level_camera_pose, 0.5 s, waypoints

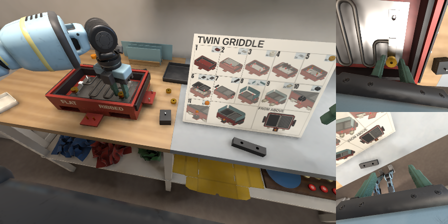R 393 237 162, 0 100 0, 91 0 -41, 80. L -179 355 389, 0 100 0, 95 0 -32, 33. Base. Head 10 50. Camera 432, 0 77 64, 100 0 0
R598559290500600500591500459080 L455589347500600500595500468033 B500500500 E500500

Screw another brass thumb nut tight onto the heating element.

L455588347500600500572500570033
